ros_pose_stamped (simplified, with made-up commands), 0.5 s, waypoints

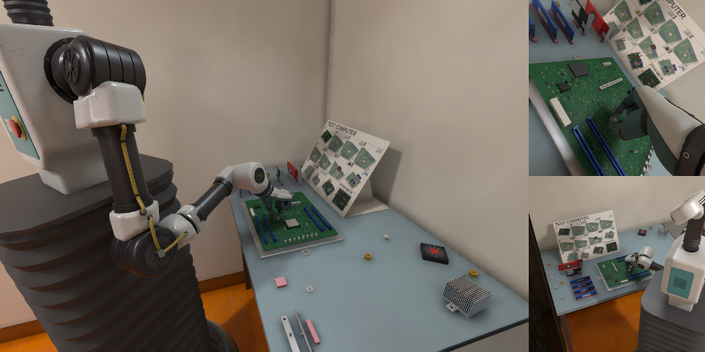R 377 -294 47, 4 -1 -100, 97 -25 5, 1, tips 15 35 124, 16 58 125, 7 45 63, -10 43 56, -22 41 51. Base. Camera -224 -666 510, 75 52 -41, 55 -84 -6
pose: {position: {x: 0.3765, y: -0.2942, z: 0.0473}, orientation: {x: 0.789, y: 0.614, z: 0.013, w: 0.019}}
gripper: {position: 0.0009}
thumb: {thumb_x: 0.0150, thumb_y: 0.0353, thumb_z: 0.1243}
index: {index_x: 0.0161, index_y: 0.0575, index_z: 0.1254}
middle: {middle_x: 0.0068, middle_y: 0.0450, middle_z: 0.0631}
ring: {ring_x: -0.0101, ring_y: 0.0432, ring_z: 0.0557}
little: {little_x: -0.0218, little_y: 0.0415, little_z: 0.0508}
base: {forward: 0.0000, left: 0.0000, turn_left: 0.000}

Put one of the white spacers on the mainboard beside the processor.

pose: {position: {x: 0.3768, y: -0.2942, z: 0.0382}, orientation: {x: 0.789, y: 0.613, z: 0.013, w: 0.019}}
gripper: {position: 0.0000}
thumb: {thumb_x: 0.0161, thumb_y: 0.0459, thumb_z: 0.1211}
index: {index_x: 0.0176, index_y: 0.0477, index_z: 0.1222}
ring: {ring_x: -0.0102, ring_y: 0.0435, ring_z: 0.0555}
little: {little_x: -0.0214, little_y: 0.0415, little_z: 0.0509}
base: {forward: 0.0000, left: 0.0001, turn_left: 0.000}
